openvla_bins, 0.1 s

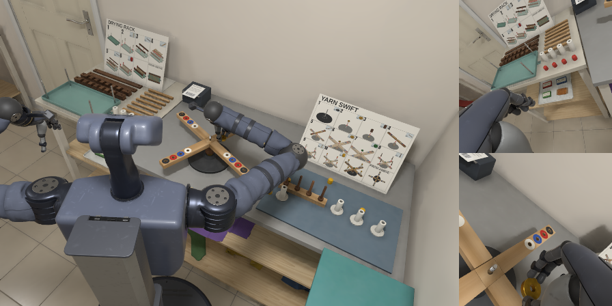R -29 -69 1288, -6 72 69, 48 -58 65, 23, tips 14 27 124, 23 65 125, 5 66 125, -10 43 56, -22 42 51. L -631 -55 1102, -7 72 69, -1 69 -72, 96, tips 15 12 123, 21 -106 124, 4 -106 125, -13 -107 122, -28 -104 102. Base. Camera 1009, 7 -72 -69

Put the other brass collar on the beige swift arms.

118 123 133 128 124 125 23 128 128 128 128 128 128 128 128 128 128 128 128 128 128 128 128 128 128 128 128 128 255 128 128 128 128 128 128 128 128 128 128 128 128 128 128 128 128 128 128
